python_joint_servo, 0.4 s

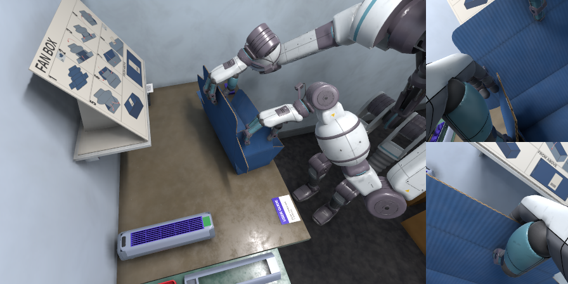R joints 44 45 -6 133 25 -102 44, 628 -355 273, 17 -5 -98, 93 -32 18, 0, tips 19 57 148, 32 71 153, 6 75 155. L joints 50 4 -53 127 -12 -96 39, 568 -168 196, 30 -9 -95, -92 23 -31, 84, tips 21 -6 153, 30 -110 155, 6 -110 155. Torso joints 474. Base. Camera 967 203 846, -29 -54 -79, -86 51 -3
right.servo_j([0.764, 0.787, -0.103, 2.326, 0.432, -1.774, 0.772])
right.gripper.move(0.000)
right.move_thumb(0.019, 0.057, 0.148)
right.move_index(0.032, 0.071, 0.153)
right.move_middle(0.006, 0.075, 0.155)
left.servo_j([0.868, 0.065, -0.928, 2.208, -0.214, -1.680, 0.675])
left.gripper.move(0.084)
left.move_thumb(0.021, -0.006, 0.153)
left.move_index(0.030, -0.110, 0.155)
left.move_middle(0.006, -0.110, 0.155)
torso.move(0.474)
base.move(0.000, 0.000, 0.000)

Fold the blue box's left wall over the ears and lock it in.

right.servo_j([0.756, 0.783, -0.106, 2.317, 0.435, -1.771, 0.774])
right.move_thumb(0.025, 0.078, 0.138)
right.move_index(0.030, 0.053, 0.145)
right.move_middle(0.006, 0.061, 0.149)
left.servo_j([0.889, -0.020, -0.869, 2.119, -0.144, -1.842, 0.655])
left.move_thumb(0.022, -0.006, 0.153)
left.move_index(0.029, -0.110, 0.155)
